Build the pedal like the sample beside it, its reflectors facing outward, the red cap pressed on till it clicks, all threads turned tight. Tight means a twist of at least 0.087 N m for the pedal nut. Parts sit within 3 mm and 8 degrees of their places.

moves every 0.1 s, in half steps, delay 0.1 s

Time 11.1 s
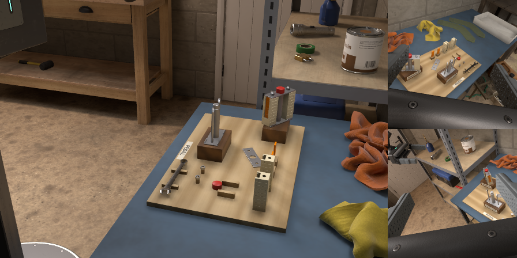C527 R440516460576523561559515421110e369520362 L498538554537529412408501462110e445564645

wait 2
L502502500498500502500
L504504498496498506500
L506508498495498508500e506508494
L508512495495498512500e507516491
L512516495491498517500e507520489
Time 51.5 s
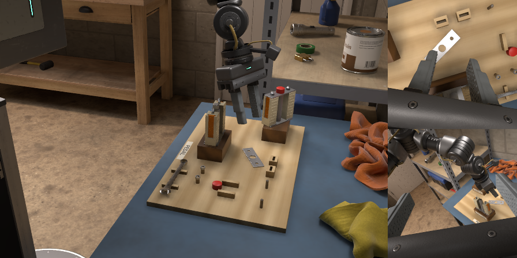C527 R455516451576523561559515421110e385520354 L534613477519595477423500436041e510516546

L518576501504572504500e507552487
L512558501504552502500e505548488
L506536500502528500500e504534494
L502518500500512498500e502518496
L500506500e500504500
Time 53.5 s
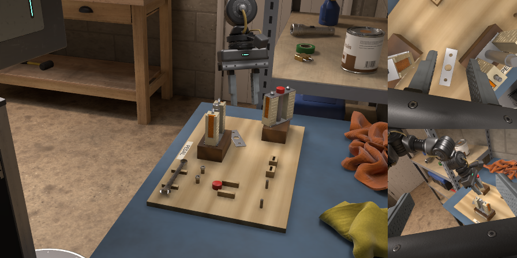C527 R455516451576523561559515421110e385520354 L532610496507594466402500480041e509519572

L490566533
L493576521e504560522
L497572508
L498552504
L500526500498500498500
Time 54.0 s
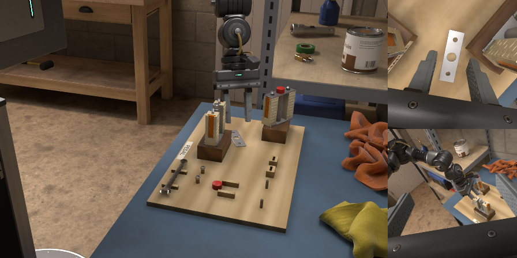C527 R456516451576523561559515421110e385520354 L530627503507593464402500480041e509531580

L500508500
L498502500500500500500
L500500500
hold
hold
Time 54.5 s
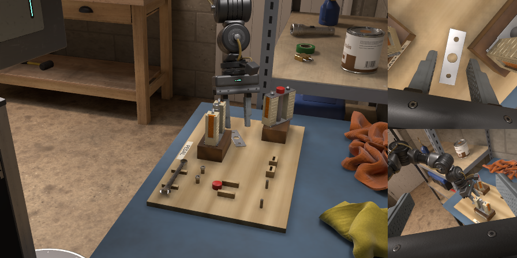C527 R455516451576523561559515421110e385520354 L530629503507593464402500480041e510534580

hold
L500492500
L500486500
L498484504
L495488510
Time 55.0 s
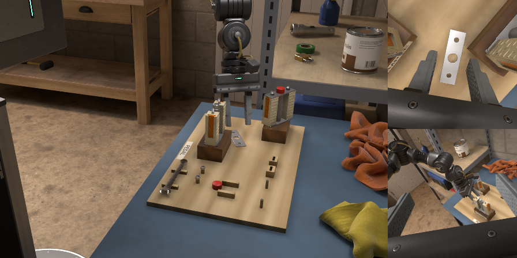C527 R455516451576523561559515421110e385520354 L530627503507593463402500480041e509533580

L493496519
L492504523
L493512517
L499516508
hold
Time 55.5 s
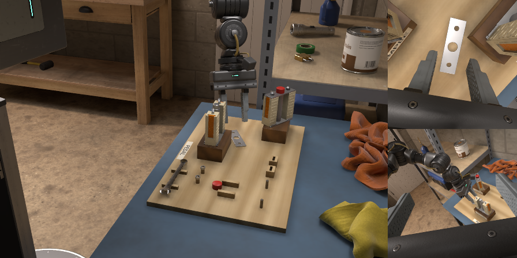C527 R455516451576523561559514421110e385520354 L529628507507593463402500480041e508533585

L500504500
L498500498
hold
hold
L500504500492500499500
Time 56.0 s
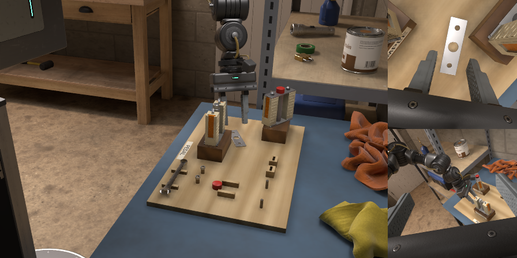C527 R455516451576523561559515421110e385520354 L529629507507593464402500480041e508534584

L500510500486500497500
L498522502484500495500
L500528502486500497500
L500526502
L500516500
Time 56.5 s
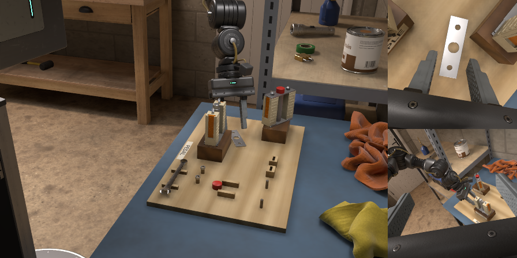C527 R455516451576523561559514421110e385520354 L529633507509588454402500480041e506539590

L498508498
hold
hold
L500498502500500500481
hold
